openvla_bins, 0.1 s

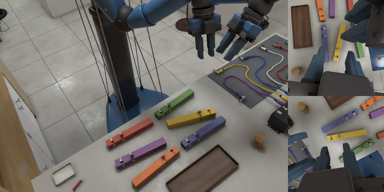R 209 -144 799, 18 86 48, -97 25 -8, 27. L 272 -144 796, -45 75 49, -29 -64 71, 39. Camera 1688, -10 -65 -75

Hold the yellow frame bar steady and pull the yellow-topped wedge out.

128 130 131 128 128 128 73 129 131 131 128 128 128 108
